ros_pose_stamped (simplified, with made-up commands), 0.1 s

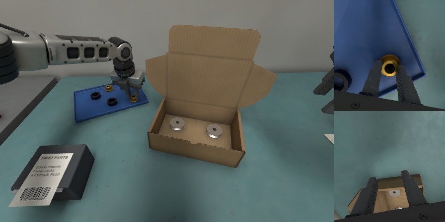R 426 -237 223, 17 -1 -99, -98 3 -17, 41. L 594 263 24, 17 -1 -98, -3 -100 0, 24. Base. Head 12 42. Camera 122 18 407, 73 16 -67, 21 -98 0
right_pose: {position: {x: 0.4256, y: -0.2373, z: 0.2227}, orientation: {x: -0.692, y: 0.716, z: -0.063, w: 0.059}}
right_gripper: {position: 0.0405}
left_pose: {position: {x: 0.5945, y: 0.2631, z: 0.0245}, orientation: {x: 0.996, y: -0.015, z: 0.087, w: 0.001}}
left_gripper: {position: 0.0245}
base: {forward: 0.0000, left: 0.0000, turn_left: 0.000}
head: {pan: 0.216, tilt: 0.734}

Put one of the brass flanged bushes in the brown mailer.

right_pose: {position: {x: 0.4257, y: -0.2375, z: 0.2229}, orientation: {x: -0.692, y: 0.716, z: -0.063, w: 0.059}}
left_pose: {position: {x: 0.5945, y: 0.2631, z: 0.0395}, orientation: {x: 0.996, y: -0.015, z: 0.087, w: 0.001}}
left_gripper: {position: 0.0000}
